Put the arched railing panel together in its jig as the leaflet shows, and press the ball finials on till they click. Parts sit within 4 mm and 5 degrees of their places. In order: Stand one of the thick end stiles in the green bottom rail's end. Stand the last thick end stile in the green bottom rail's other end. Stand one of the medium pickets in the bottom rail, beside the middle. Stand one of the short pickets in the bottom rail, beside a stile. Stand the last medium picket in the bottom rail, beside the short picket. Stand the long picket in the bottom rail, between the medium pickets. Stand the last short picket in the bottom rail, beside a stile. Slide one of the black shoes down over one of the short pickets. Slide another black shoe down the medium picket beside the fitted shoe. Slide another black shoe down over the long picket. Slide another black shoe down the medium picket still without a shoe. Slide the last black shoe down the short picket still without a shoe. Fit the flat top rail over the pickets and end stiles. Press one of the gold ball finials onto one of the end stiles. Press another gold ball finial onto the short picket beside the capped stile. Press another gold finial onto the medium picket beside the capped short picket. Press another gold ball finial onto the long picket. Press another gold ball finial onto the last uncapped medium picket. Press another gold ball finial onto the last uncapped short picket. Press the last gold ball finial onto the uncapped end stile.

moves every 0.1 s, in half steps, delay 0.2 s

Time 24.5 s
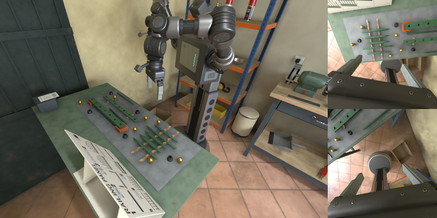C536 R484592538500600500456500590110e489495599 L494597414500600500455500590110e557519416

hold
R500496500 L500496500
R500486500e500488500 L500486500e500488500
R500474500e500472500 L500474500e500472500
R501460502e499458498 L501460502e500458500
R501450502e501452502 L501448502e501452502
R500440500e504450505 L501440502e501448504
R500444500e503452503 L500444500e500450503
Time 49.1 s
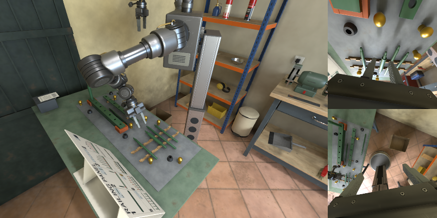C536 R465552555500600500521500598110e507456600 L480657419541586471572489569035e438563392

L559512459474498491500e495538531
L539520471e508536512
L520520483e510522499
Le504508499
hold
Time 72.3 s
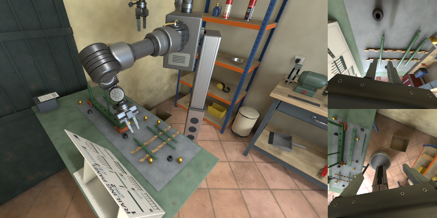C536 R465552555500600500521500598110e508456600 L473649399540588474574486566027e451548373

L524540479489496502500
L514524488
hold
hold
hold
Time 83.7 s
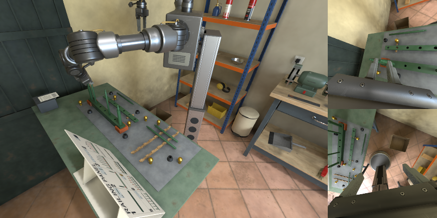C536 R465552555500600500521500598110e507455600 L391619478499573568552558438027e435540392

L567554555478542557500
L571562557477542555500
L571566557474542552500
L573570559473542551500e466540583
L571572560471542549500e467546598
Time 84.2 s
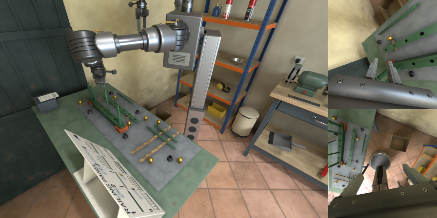C536 R465552555500600500521500598110e507455600 L406630491483580557496558418027e431543399

L573572559470542548500e471554610
L571572560470542548500e482570616
L566570557469540543500e494582609
L556566552471534536500
L540556542477526528500
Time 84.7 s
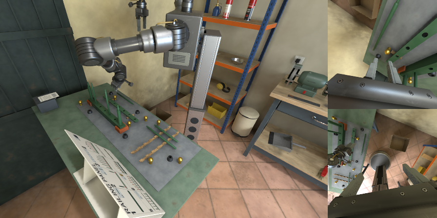C536 R465552555500600500521500598110e507455600 L422646504470583547452529417027e424555423

L517546528488514516500
L500534516
L494518505
L498506501500500500500
L500500500
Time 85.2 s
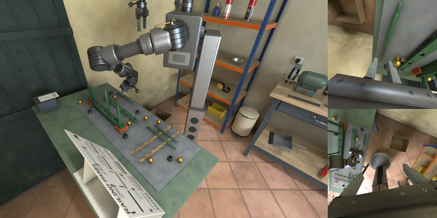C536 R465552556500600500521500598110e507455600 L432660515459582539431500428027e425568441

hold
L498500501
L495508504
L490518506500502500500e506518495
L488530511e512532489
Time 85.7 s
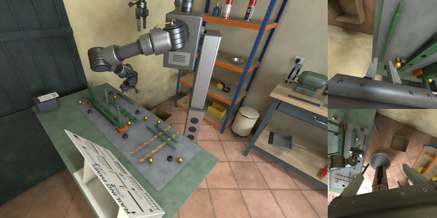C536 R465552555500600500521500598110e507455600 L431661515459583539431500428027e425569441

L486536512e514536495
L485536513
L488534513
L489526509
L494520508
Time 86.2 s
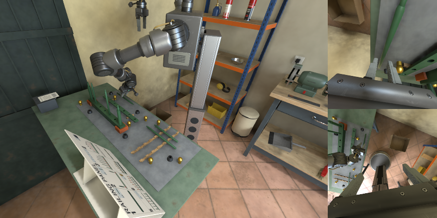C536 R465552555500600500521500598110e507455600 L429668518460583539430500429027e427575441

L495512504
hold
hold
L500500500500500500473
hold
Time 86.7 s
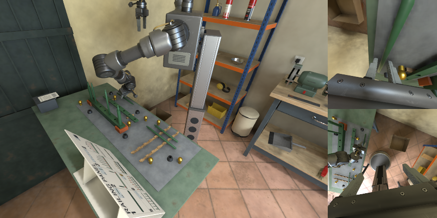C536 R465552555500600500521500598110e507455600 L427673520460583540430500429027e429577443

hold
hold
hold
hold
hold
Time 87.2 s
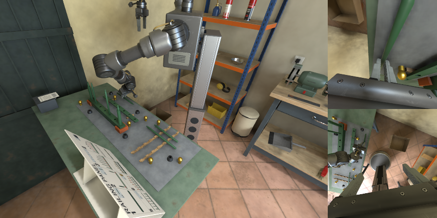C536 R465552555500600500521500598110e507455600 L427673520460583540430500429011e429577443

hold
L503480497
L505458493502498499500
L501432483508490491500
L495420470517480480500
L485418462526470469500e490450413
L477428456531462460500
L473438454533458455500
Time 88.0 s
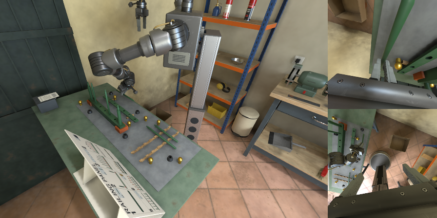C536 R465552556500600500521500598110e507455600 L427662517462583541435508425011e426572435

L472442453533458453500
L470446454530458452500
L472448456527458449500
L472450456526458448500
L469452455525458449500
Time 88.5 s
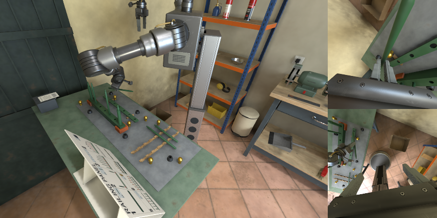C536 R465552555500600500521500598110e507455600 L422648507475582552468543416011e428562412

L469454455522460446500e524472439
L472458456521462445500e522474449
L469460455519460443500e521478455
L470464454517462443500
L470468454517462443500
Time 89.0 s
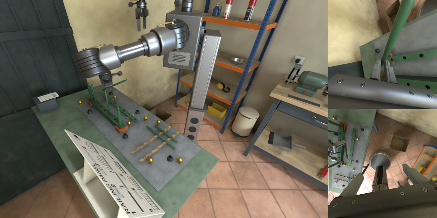C536 R465552555500600500521500598110e507455600 L414635495492577563527563427011e434556396

L470476454514464443500
L469486453512466441500
L466494452510466438500
L468510451510468438500
L468524451507470438500
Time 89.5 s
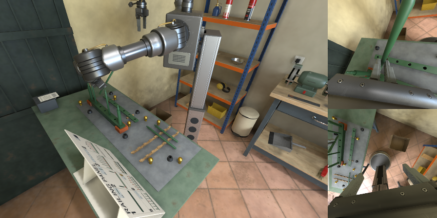C536 R465552555500600500521500598110e507455600 L406629483507568573574545451011e439554388

L470536457505474445500
L475540466503478455500
L486540481502488472500
L495536491
L502522499
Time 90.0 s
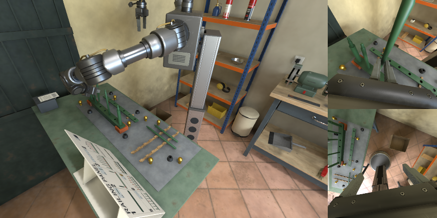C536 R465552555500600500521500598110e507455600 L399635472519558580596505474011e438561391

hold
hold
L500498500500498500500
L500500500
hold
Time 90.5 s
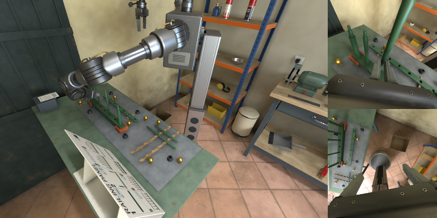C536 R465552555500600500521500598110e507455600 L398639471520556580597500475011e437564394

hold
L500500500
L500504500
L502510499
L503512500
L501512502
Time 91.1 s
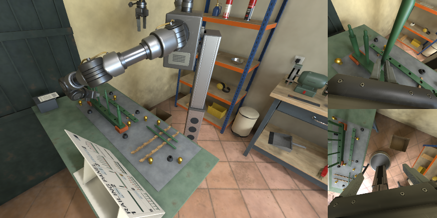C536 R465552555500600500521500598110e507455600 L398640471520556580597500476011e438564394

L500512500
L500512500
L500510500
L500510500
L500512500
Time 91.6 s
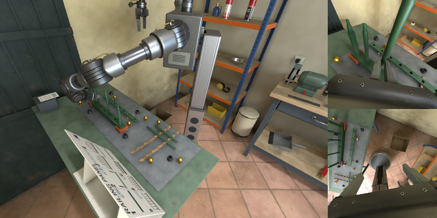C536 R465552555500600500521500598110e507455600 L398643471520556580597500476011e437566395

L500512500
L500512500
L502512499
L502512499
L500510500
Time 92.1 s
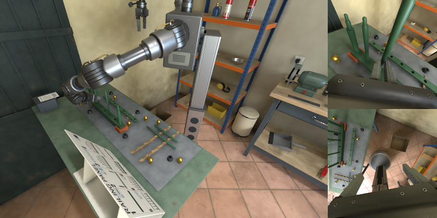C536 R465552555500600500521500598110e507455600 L398646471520556580597500476011e437568397

L500510500
L500512500
L500512500
L500512500
L500512500
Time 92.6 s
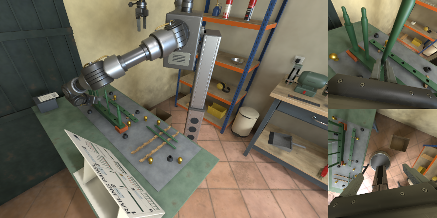C536 R465552555500600500521500598110e507455600 L398649471520556580597500476011e437570398

L500512500
L500512500
L502510499
L500498500
hold
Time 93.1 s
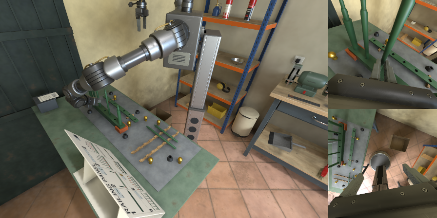C536 R465552555500600500521500598110e507455600 L398652471520556580597500476011e437571400

hold
hold
hold
hold
L500500500500500500513
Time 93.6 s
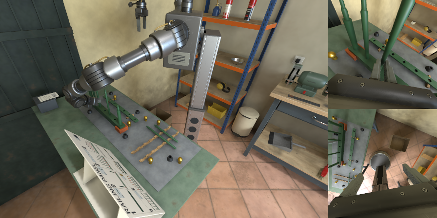C536 R465552555500600500521500598110e507455600 L398652471520556580597499476011e437571400

hold
hold
L502500499
L502498499
L497488484
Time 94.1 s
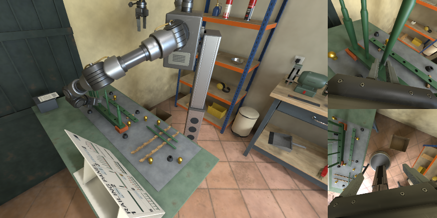C536 R465552555500600500521500598110e507455600 L398652471520556580597500476019e437571400

L492474467
L489448454
L490422453
L491396463
L495384476
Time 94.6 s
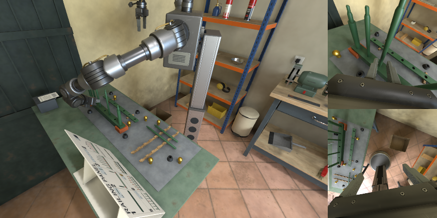C536 R465552555500600500521500598110e507455600 L397649467520556580597500476024e437568396

L498378489
L500376494
L513378494495500497500
L532386488488500492500
L561418476476496484500e528436457
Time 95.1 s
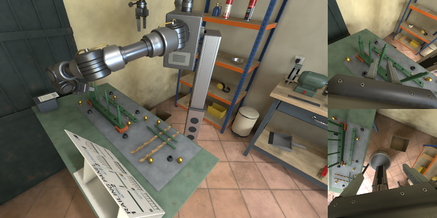C536 R465552555500600500521500598110e507455600 L396620460519557580597500476024e440552385

L587456466465492478500
L603496460456490474500
L606520457454490474503
L603542457454488474500
L603552457453488477500
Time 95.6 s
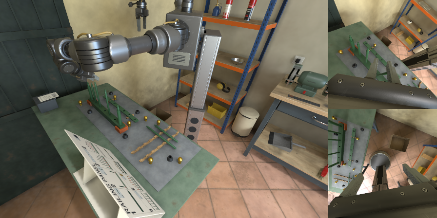C536 R465552555500600500521500598110e507455600 L408603455523568570597485482024e448539375

L605562456452486478500
L606564455452486478500e503504495
L606564455452484481500
L603562457451484484500
L603564457450484485500
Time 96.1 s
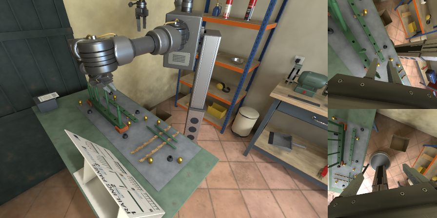C536 R465552555500600500521500598110e507455600 L436616444533586539592462506027e453540371

L601562457451484487500e471514525
L598562457451484487500e464512534
Re500500500 L596560458451484490500e457514545
L596558458450484491500e452534555
L596556458449484494500e452548563
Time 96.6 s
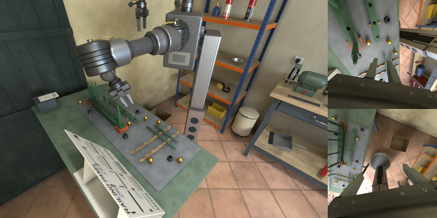C536 R465552555500600500521500598110e507455600 L461631433540591508585460535027e449543375

L593560458449484494500e456570571
L589558459449484497500e461580577
L588558460451484498500e469588583
L587558463452486500500e471588597
L580556464455488500500e483588592
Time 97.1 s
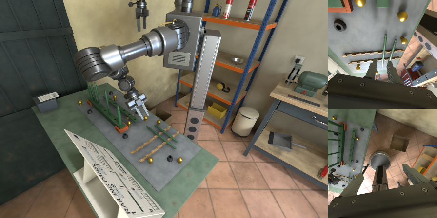C536 R465552555500600500521500598110e507455600 L484646423546585475576476560027e438556390

L569552466462490502500e498584574
L550544472476494503500
L531538478
L514522488
L506510495500500500500
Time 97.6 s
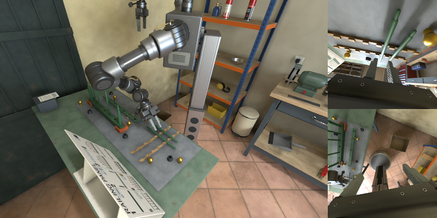C536 R465552556500600500521500598110e507455600 L502659414549573453570499571027e435577408

hold
hold
hold
hold
L505510493
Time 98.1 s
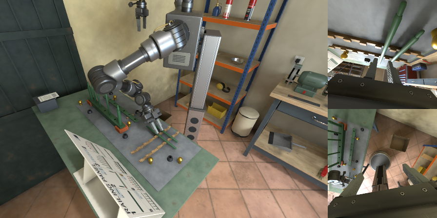C536 R465552555500600500521500598110e507455600 L504662413549573452570500572027e437579408

L509520489
L515530484
L517534483
L518534481
L515530484
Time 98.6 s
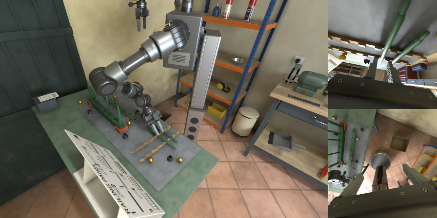C536 R465552555500600500521500598110e507455600 L505665411549573452570500571027e438582407

L512524489
L509518492
L505510496
hold
hold
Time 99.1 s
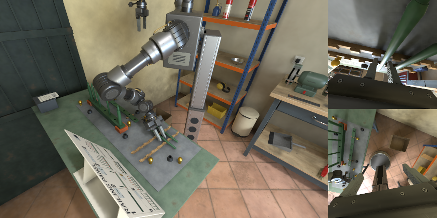C536 R465552555500600500521500598110e507455600 L509672408549573452570500571027e442586405

L500500500500500500473
hold
hold
hold
hold
